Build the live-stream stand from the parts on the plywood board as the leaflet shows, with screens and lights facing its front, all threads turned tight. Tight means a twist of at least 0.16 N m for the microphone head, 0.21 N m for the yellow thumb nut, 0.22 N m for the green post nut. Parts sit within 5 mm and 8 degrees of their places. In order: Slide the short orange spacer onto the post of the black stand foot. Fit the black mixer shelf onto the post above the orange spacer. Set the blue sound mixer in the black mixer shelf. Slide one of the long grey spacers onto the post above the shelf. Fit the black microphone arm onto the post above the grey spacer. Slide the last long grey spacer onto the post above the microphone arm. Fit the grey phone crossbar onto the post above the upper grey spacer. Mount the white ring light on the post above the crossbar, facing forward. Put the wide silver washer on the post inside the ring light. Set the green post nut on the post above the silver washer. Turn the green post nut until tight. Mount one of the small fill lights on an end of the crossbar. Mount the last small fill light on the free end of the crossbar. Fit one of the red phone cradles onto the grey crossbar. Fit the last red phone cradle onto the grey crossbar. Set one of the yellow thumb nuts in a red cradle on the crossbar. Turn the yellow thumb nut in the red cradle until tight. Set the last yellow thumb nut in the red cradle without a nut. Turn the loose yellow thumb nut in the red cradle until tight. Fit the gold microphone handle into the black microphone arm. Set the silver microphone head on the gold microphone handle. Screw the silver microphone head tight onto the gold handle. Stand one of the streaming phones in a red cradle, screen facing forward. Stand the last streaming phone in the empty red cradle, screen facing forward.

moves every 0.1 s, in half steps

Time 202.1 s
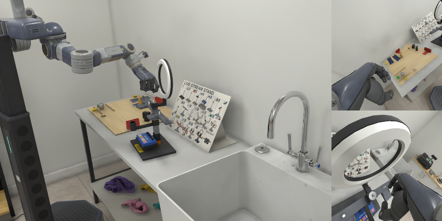C521 R468630654500600500576500435023t516520607i517574607m506543574r490540566l478539559e403575606 L310584809506598483406500466028t514475624i524432626m506432625r490460566l479461559e228584788

Lt500522502i497476502m499519478
Lt501530500i494469499m500524460
Lt501529497i493474496m500514459
Li496485496m500504474
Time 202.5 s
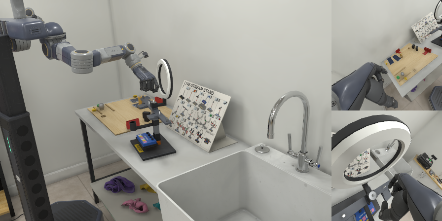C521 R468630654500600500576500435023t516520607i517574607m506543574r490540566l478539559e403575606 L310584809506598483406500466060t515503625i518400626m505457587r490460566l479461559e228584788

Li497494498m501501490
Lm500500495
hold
hold
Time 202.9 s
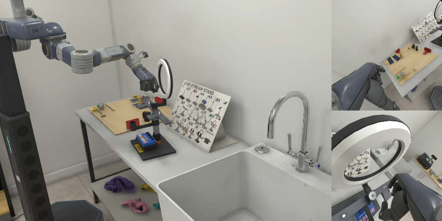C521 R468630654500600500576500435023t516520607i517574607m506543574r490540566l478539559e403575606 L310584809506598483406500466071t515512623i515395624m506456575r490460566l479461559e228584788

R491490505502494499500 L504514501500498500500t500488501i500508501
R483480513502488499500 L514532505500496500500t500484501i500511501
R474474520502480499500 L525552508502492499500t500485501i500514501
R469470523502474499500 L532568510504488501500t500488500i500514500
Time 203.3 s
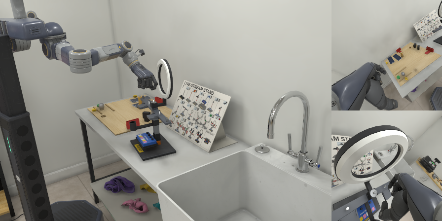C521 R465627657500600501582500442023t516520607i517574607m506543574r490540566l478539559e401573605 L313591810506598484407499463052t515497624i515406625m506456574r490460566l479461559e229588788

R470468525501470498500e477480484 L539582512504484501500t500487500i500514500e510540491
R469468523501466498500 L541588514504480501500t500494500i500512500e512540490
R469468523504464499500 L543590513504478501500t500495500i500506500e516544491
R473470522504466499500 L543590513505476503500t500497500i500504500
